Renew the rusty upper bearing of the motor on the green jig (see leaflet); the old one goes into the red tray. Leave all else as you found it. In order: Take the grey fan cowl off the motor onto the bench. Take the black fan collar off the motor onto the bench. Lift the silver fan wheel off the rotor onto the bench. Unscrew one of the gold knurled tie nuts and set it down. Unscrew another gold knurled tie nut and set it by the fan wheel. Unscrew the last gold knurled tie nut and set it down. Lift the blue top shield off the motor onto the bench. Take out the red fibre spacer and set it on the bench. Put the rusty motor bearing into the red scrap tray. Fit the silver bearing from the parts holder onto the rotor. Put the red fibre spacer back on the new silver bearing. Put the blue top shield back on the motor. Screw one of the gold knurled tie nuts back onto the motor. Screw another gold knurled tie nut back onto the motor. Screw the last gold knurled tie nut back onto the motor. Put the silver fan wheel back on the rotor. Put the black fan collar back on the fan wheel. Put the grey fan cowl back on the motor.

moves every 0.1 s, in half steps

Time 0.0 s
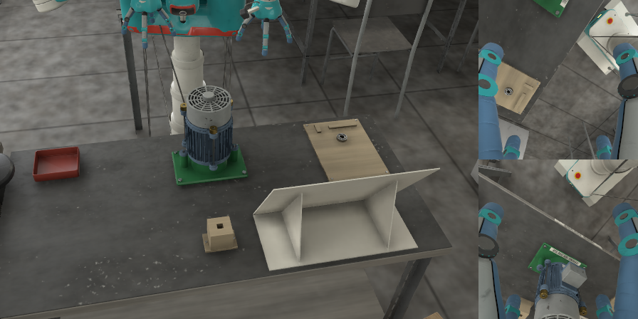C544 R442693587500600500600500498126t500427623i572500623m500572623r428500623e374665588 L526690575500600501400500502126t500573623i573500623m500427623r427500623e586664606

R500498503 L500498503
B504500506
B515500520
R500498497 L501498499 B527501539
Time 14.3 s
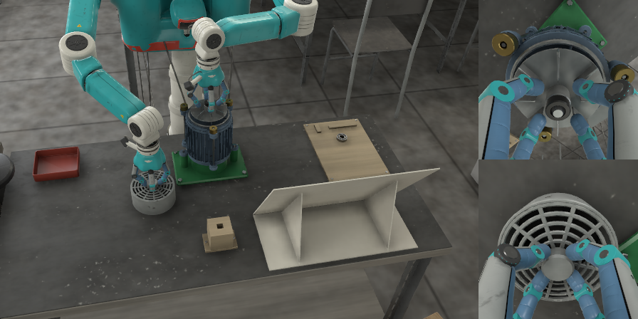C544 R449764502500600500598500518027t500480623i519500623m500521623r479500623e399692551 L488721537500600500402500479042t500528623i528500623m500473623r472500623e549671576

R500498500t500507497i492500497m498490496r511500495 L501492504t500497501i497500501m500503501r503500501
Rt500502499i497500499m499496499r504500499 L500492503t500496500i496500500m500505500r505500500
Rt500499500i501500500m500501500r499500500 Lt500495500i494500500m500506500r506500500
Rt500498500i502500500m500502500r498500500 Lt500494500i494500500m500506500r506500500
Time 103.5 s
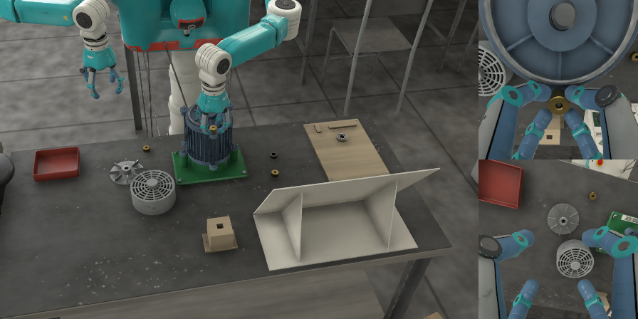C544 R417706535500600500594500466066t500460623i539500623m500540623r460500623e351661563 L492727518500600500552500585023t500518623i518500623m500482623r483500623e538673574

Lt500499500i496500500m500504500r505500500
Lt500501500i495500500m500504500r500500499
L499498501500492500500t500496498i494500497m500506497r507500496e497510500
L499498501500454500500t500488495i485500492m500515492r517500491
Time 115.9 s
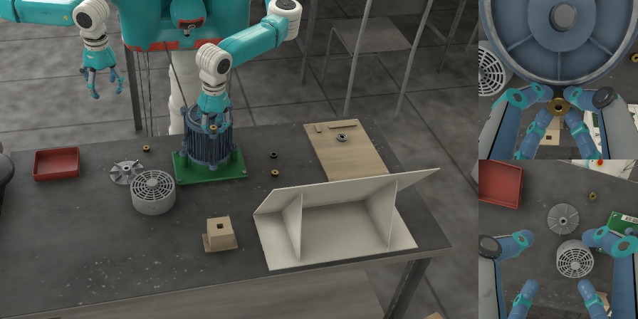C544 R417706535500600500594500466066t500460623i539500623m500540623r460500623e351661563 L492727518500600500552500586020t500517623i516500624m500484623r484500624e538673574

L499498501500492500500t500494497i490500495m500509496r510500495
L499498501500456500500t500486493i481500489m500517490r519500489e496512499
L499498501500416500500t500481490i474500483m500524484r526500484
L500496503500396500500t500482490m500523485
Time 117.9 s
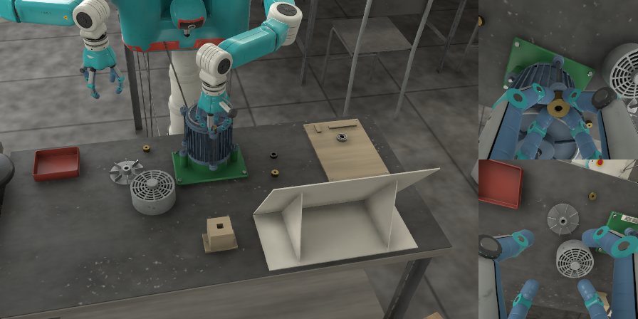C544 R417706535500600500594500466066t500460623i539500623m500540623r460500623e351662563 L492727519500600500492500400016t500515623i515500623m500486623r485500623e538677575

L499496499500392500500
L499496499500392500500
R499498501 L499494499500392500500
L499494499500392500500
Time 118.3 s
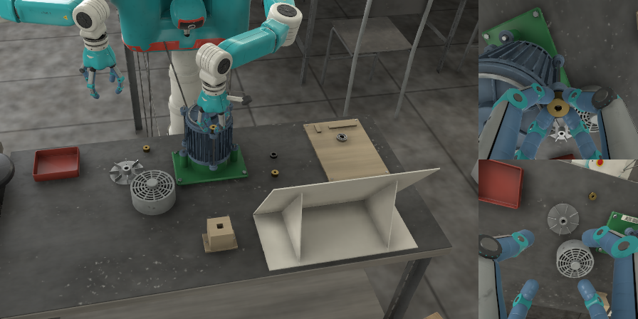C544 R417706535500600500594500466066t500460623i539500623m500540623r460500623e351661563 L492727519500600500566500425016t500515623i515500623m500486622r485500623e538678575

L500496500500392500500
L500496500500392500500
L500494500500400500500t500487493i481501489m499518489r519501489e496508499
L500494500500438500500t500496498i493500497m500507497r507500497
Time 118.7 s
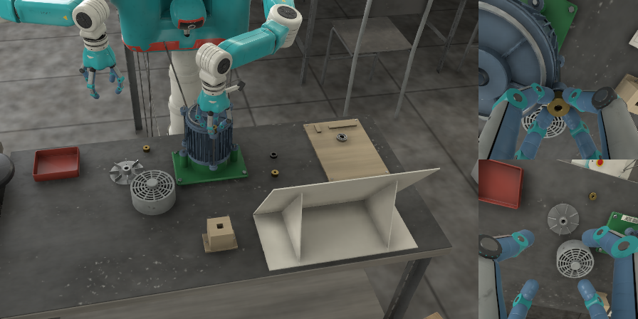C544 R417706535500600500594500466066t500460623i539500623m500540623r460500623e351662563 L492727519500600500599500489016t500515623i515500623m500486623r485500623e538679575

L500494500500486500500t500501500i501500500m500499500r499500500
L500492500500542500500t500502500i502500500m500498500r498500500
L500492500499586499500t500503500i503500500m500497500r497500500
L500494500499604499500t500504500i503500500m500496500r496500500
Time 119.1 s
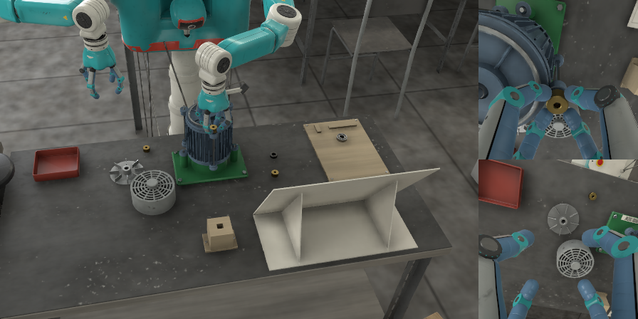C544 R417706535500600500594500466066t500460623i539500623m500540623r460500623e351662563 L492726518500600500588500452022t500518623i519500624m500483623r483500623e537678575

L501496501500606500500t500503500i503500499
L500496503500606500500
L500496503500606500500m500498500r498500500
L500496503500608500500t500501500m500498500r498500500
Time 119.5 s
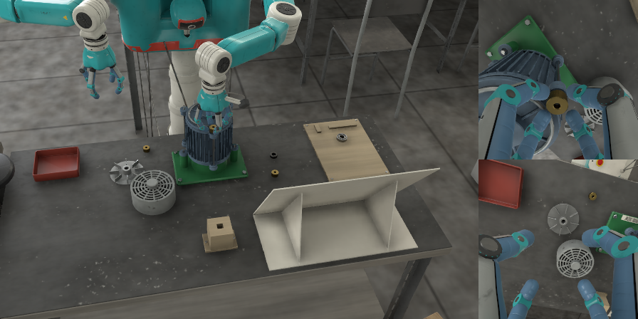C544 R417706535500600500594500466066t500460623i539500623m500540623r460500623e351662563 L492726518500600500528500404028t500521623i521500623m500480623r480500623e537677575

L499498501499608501500
L499498501499606501500
L500498503500606500500
L500496503500608500500
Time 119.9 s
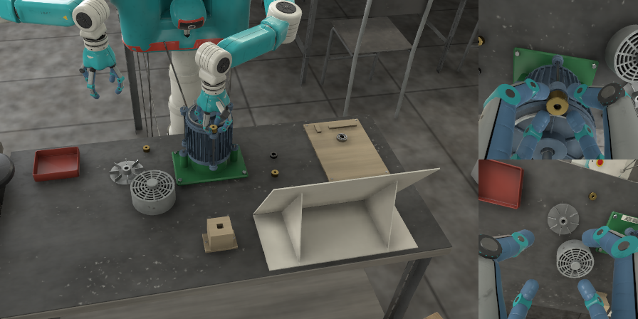C544 R417706535500600500594500466066t500460623i539500623m500540623r460500623e351662563 L492726518500600500451500413030t500521623i521500623m500478623r478500623e538676575

L500496503500608500500e499506501
L501496501497606500500
L500498503499606501500
L500498503500606500500
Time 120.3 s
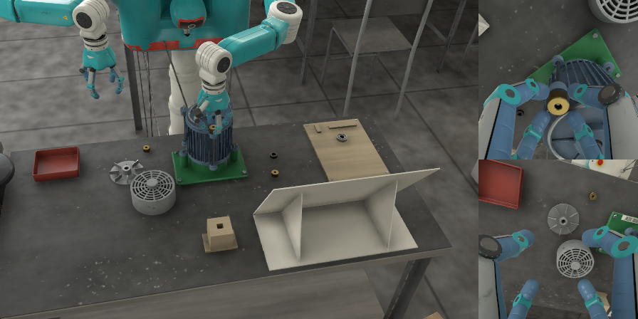C544 R417706535500600500594500466066t500460623i539500623m500540623r460500623e351661563 L492726519500600500403500474030t500521623i521500623m500478623r478500623e538676575

L500498500500606500500
L499498501500608500500
L500496503500608500500
L500496503499606501500
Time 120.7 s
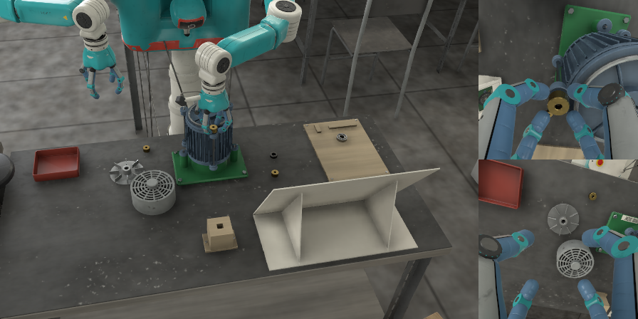C544 R417706535500600500594500466066t500460623i539500623m500540623r460500623e351661563 L492726518500600500414500551030t500521623i521500623m500478623r478500623e538675575

L500496500499606501500
L499498501500608500500
L499498501500608500500
L500498503500606500500
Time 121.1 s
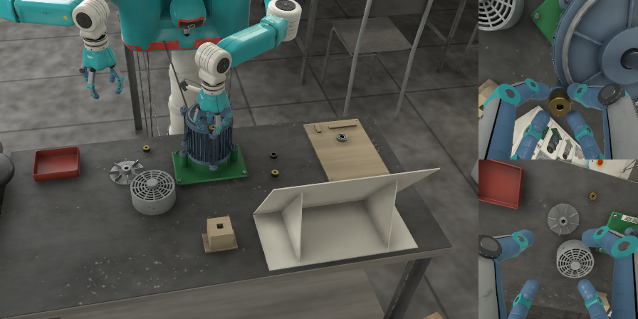C544 R417706535500600500594500466066t500460623i539500623m500540623r460500623e351661563 L492726518500600500476500597030t500521623i521500623m500478623r478500623e538674574

L501496501500606500500
L500498503499606501500
L500500503499600501500t500496500i497500500m500504500r504500500
L500500503500564500500t500495500i496500500m500505500r505500500
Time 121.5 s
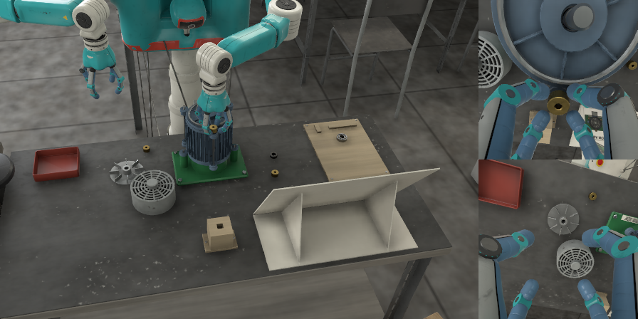C544 R417706535500600500594500466066t500460623i539500623m500540623r460500623e351661563 L492727518500600500547500588027t500520623i520500623m500480623r480500623e538673575

L499500501500526500500m500505500r505500500
L499500501t500495500i496500500m500505500r505500500
Lt500501500i496500501m500505500r505500500
Lt500501500m500505500r505500500
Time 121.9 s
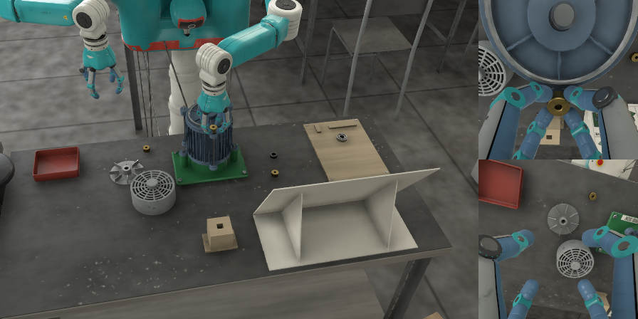C544 R417706535500600500594500466066t500460623i539500623m500540623r460500623e351661563 L492727518500600500552500585020t500518624i517500624m500484624r484500624e538673575

Lt500496498i496500498m500505498r505500498
L499500501499492499500t500488495i487500492m500514492r514500492
L500498503500454500500t500483491i479500487m500521486r522500486
L500498503500412500500t500486493i482500490m500518489r519500489e499512499
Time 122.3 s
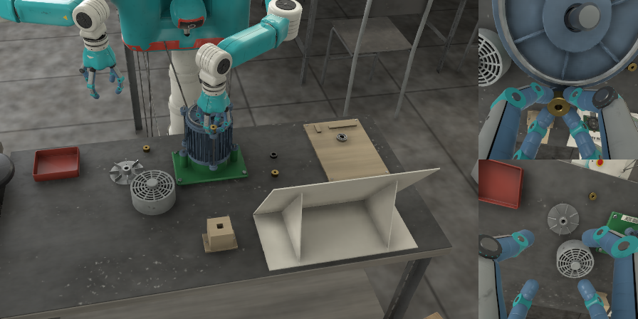C544 R417706535500600500594500466066t500460623i539500623m500540623r460500623e351661563 L492727518500600500531500595016t500516623i516500622m500486623r486500623e538674575

L499496501500392500500t500488494i485500492m500516491r516500491
L497496503500388500500i486500493m500514492r515500492
L497496503500388500500t500489495m500513493r514500493
L497496503500388500500i487500494
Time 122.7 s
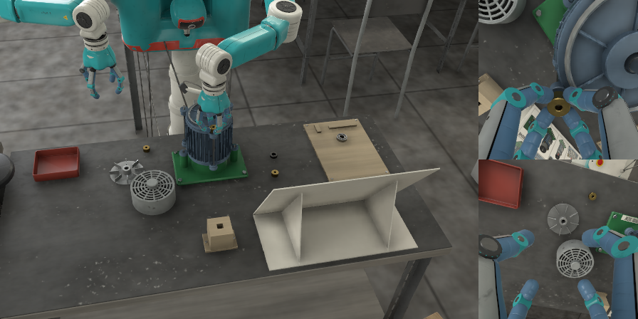C544 R417706535500600500594500466066t500460623i539500623m500540623r460500623e351661563 L492727518500600500451500587017t500516623i516500622m500486623r485500623e538675575

L499496501500388500500i488500494m500513493r513500493
L499496501500388500500t500490495
L497496500500388500500
L497496500500388500500
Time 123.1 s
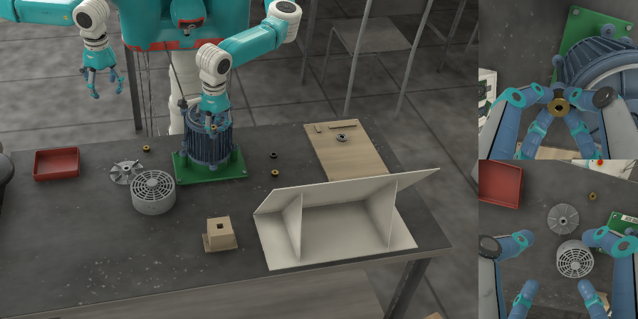C544 R417706535500600500594500466066t500460623i539500623m500540623r460500623e351661563 L492727519500600501402500522017t500516623i515500622m500486623r485500623e538675575

L497496500500388500500i489500495m500512494
L497496500499388499500
L497496500499388499500i489499495
L499496499499388501500i489499495
